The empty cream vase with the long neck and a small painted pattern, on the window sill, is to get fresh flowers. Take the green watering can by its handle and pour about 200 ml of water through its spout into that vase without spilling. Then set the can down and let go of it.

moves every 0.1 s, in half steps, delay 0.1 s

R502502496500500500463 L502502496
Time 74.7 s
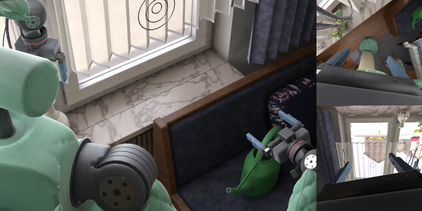C544 R576767496451518586418523448110e552823351 L416737516500600500598500480110e336595471

R504512504498502500500
R509524518496508502500
R513538532492514504500
R518552543488518504500
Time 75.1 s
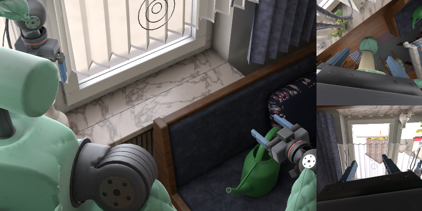C544 R577770499455520587415522451073e552822351 L416737516500600500598500480110e336595471

R522564555484522505500
R524572563482526505500
R524576565482526507500
R527580569482528507500
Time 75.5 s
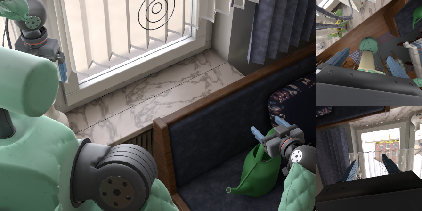C544 R581786514470530591407512465073e557820353 L416737516500600500598500480110e336595471

R527578569480528505500
R525578569480528505500e542500564
R526578565480528507500
R527580567480530507500
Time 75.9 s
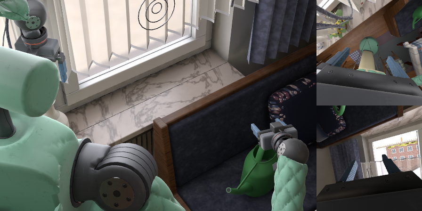C544 R586803529487542590401503484073e563820362 L416737516500600500598500480110e336595471

R527580567480530505500e488556611
R526578565482528505500e437596642
R526576565482528507500e404610666
R525578567480528507500e387604682
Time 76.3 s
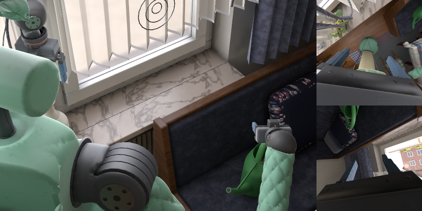C544 R592819544503554584400498505073e551837385 L416737516500600500598500480110e336595471

R522578565480528507500e381584687
R522578563480528507500e377562687
R522582565480530505500e371544691
R522580563480528505500e377522687
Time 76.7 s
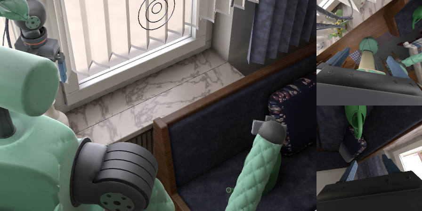C544 R597836559516566574403496525073e524851420 L416737516500600500598500480110e336595471

R522582561480528507500e381502685
R522582561480528507500e389484680
R520584561480528505500e395468678
R520584555480528505500e408452666
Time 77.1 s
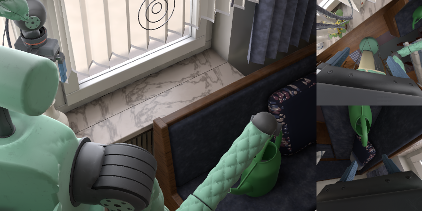C544 R601851571524575562409495542073e506851446 L416737516500600500598500480110e336595470

R518584549482526505500e422442655
R516584543484522505500e433434643
R511576528486516503500e462446599
R509566516490512502500e484464561
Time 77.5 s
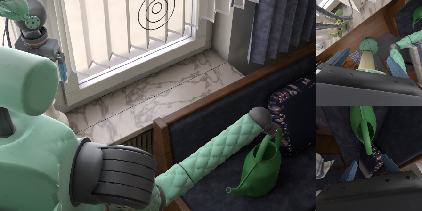C544 R605871582531583546418498557073e488839480 L416737516500600500598500480110e336595470

R508556506494510500500e488468550
R506542502496506500500e489474540
R502524502498504500500
R502512498
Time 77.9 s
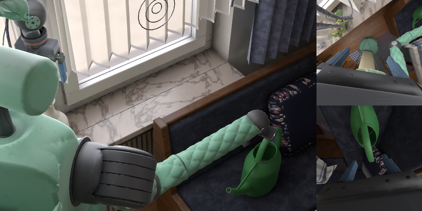C544 R606879583532585542421500561073e485836486 L416737516500600500598500480110e336595470

hold
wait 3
R502502496
hold
hold
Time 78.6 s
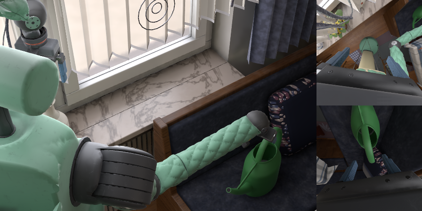C544 R606880583533585542421500562073e485836486 L416737516500600500598500480110e336595470

R502502498
L506498500
L518494511502500502500
L539490531506500502500e522512553
L566484550508502502500e539514567
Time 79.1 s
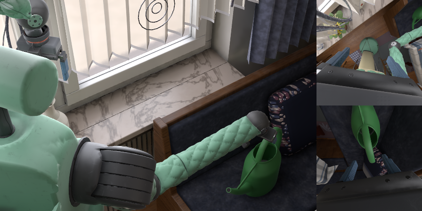C544 R606880583533585542421500562073e485836486 L420736520499600502598501480110e340595472

L592478565510502504500e555518580
L617472576514502503500e569522583
R502502498 L500502496500500500500
hold
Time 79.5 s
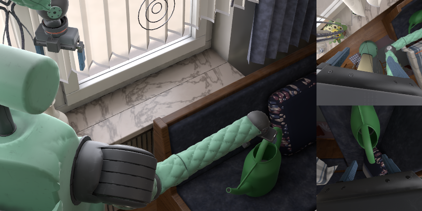C544 R606881583533585542421500562073e485836486 L429734527498600505598503479110e346595476

R498496494
L500500496
hold
hold
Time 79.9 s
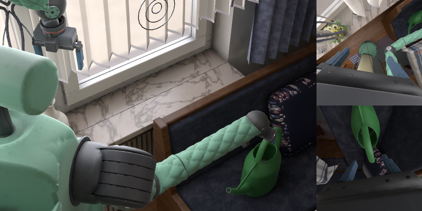C544 R606880583533585542421500561073e485836486 L428733526498600505598503479110e346595476

hold
hold
R502502498
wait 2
L504502496e499508524
Le512502512
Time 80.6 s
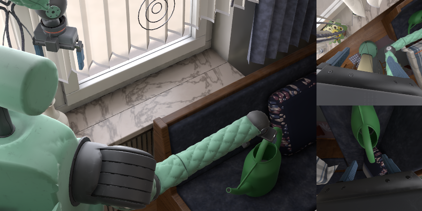C544 R606880583533585542421500562073e485836486 L428733527498600505598503479110e347595476

hold
hold
hold
hold
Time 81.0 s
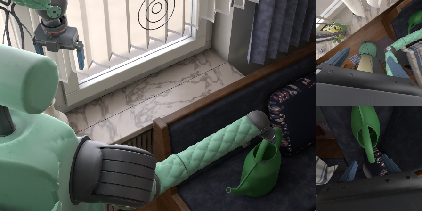C544 R606880583533585542421500562073e485836486 L428734527498600505598503479110e349594473

hold
L504500498
hold
R504510504
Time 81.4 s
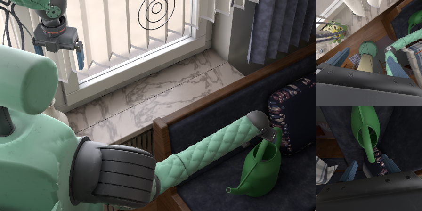C544 R606880583533585542421500562073e485836486 L428734527498600505598503479110e349594473

R508520510500500500495
R511532518
R515542521500500500491
R517546523e533478529
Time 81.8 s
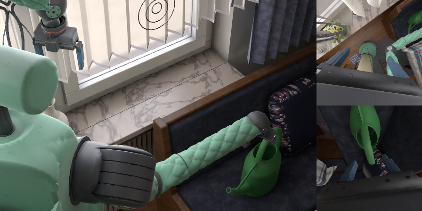C544 R607884586533585542421500562070e488835487 L428734527498600505598503479110e349594473

R519548521500500500495e529468539 Le495510532
R515544519e527468537
R513536516502500502496
R510528510
